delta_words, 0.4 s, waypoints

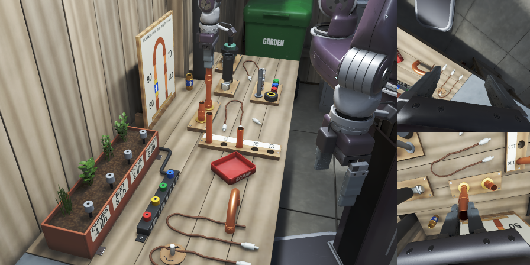R 40 534 1291, 1 100 0, -27 0 -96, 20. L 258 456 530, -1 100 0, 14 0 -99, 94. Base. Camera 744, 0 55 84, 100 0 0

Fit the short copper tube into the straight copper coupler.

R down 7 near 1 tipaway 0 close 20 L right 0 B500500500
